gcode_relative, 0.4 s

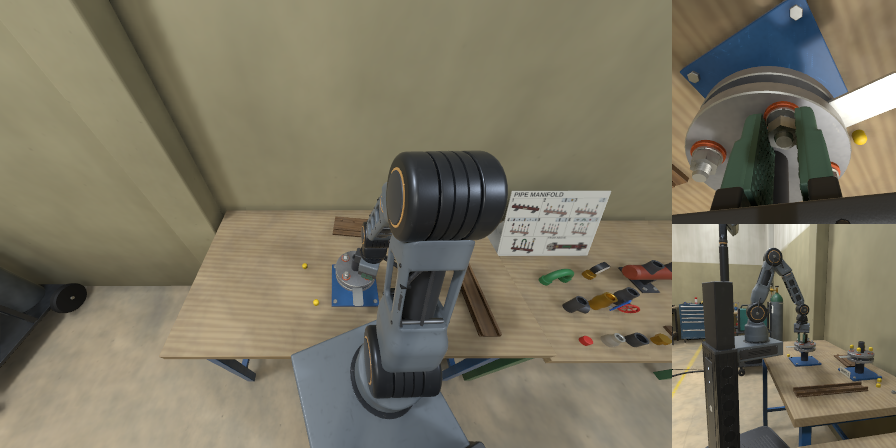R 321 -90 975, 0 0 -100, -76 65 0, 18. Base. Head -21 48. Camera 14 139 1610, 63 -24 -74, -36 -93 0

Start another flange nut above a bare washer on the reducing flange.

G91 G1 X0.3 Y-0.1 Z-0.4 A0.0 B0.1 C-44.2 S0.4
